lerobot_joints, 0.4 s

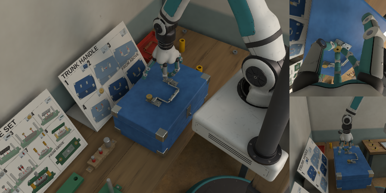R joints 3 29 126 0 25 -165, 473 -24 196, -1 0 -100, -95 30 0, 19, tips 0 -18 146, 89 -29 145, 10 13 147, -11 14 146, -89 -29 145. Torso joints 860. Base. Camera -197 744 1213, 48 -45 -75, -73 -68 -5
{"j1.pos": 3.3, "j2.pos": 29.1, "j3.pos": 125.7, "j4.pos": -0.4, "j5.pos": 25.4, "j6.pos": -165.2, "grip.pos": 12, "thumb_x.pos": 0.0, "thumb_y.pos": -17.8, "thumb_z.pos": 145.7, "index_x.pos": 89.4, "index_y.pos": -29.2, "index_z.pos": 144.7, "middle_x.pos": 10.3, "middle_y.pos": 13.4, "middle_z.pos": 146.6, "ring_x.pos": -10.8, "ring_y.pos": 13.7, "ring_z.pos": 146.1, "little_x.pos": -89.2, "little_y.pos": -28.9, "little_z.pos": 145.1, "t1.pos": 860.5, "forward.pos": 0.0, "left.pos": 0.0, "turn_left.pos": 0.0}

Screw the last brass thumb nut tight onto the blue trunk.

{"j1.pos": 3.4, "j2.pos": 30.1, "j3.pos": 125.6, "j4.pos": -0.4, "j5.pos": 24.5, "j6.pos": -165.3, "grip.pos": 3, "thumb_x.pos": 0.0, "thumb_y.pos": -10.6, "thumb_z.pos": 142.6, "index_x.pos": 89.1, "index_y.pos": -29.0, "index_z.pos": 144.9, "middle_x.pos": 4.9, "middle_y.pos": 7.4, "middle_z.pos": 142.6, "ring_x.pos": -6.0, "ring_y.pos": 8.5, "ring_z.pos": 142.5, "little_x.pos": -89.0, "little_y.pos": -28.8, "little_z.pos": 145.2, "t1.pos": 860.5, "forward.pos": 0.1, "left.pos": 0.0, "turn_left.pos": 0.0}
